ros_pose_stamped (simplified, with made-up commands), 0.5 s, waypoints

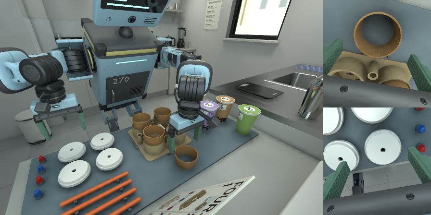R 379 -356 139, 0 0 -100, -5 -100 0, 94. L 614 -28 91, -2 0 -100, -5 -100 0, 104. Base. Camera 883 -322 446, -71 51 -48, 58 82 1
right_pose: {position: {x: 0.3794, y: -0.3563, z: 0.1392}, orientation: {x: -1.000, y: 0.026, z: 0.000, w: 0.001}}
right_gripper: {position: 0.0943}
left_pose: {position: {x: 0.6137, y: -0.0276, z: 0.0913}, orientation: {x: -1.000, y: 0.025, z: 0.011, w: 0.002}}
left_gripper: {position: 0.1042}
base: {forward: 0.0000, left: 0.0000, turn_left: 0.000}

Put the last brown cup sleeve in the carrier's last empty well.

right_pose: {position: {x: 0.3794, y: -0.3560, z: 0.1393}, orientation: {x: -1.000, y: 0.026, z: 0.000, w: 0.001}}
left_pose: {position: {x: 0.6262, y: -0.0266, z: 0.0437}, orientation: {x: -1.000, y: 0.025, z: 0.001, w: 0.003}}
base: {forward: -0.0001, left: -0.0002, turn_left: 0.000}
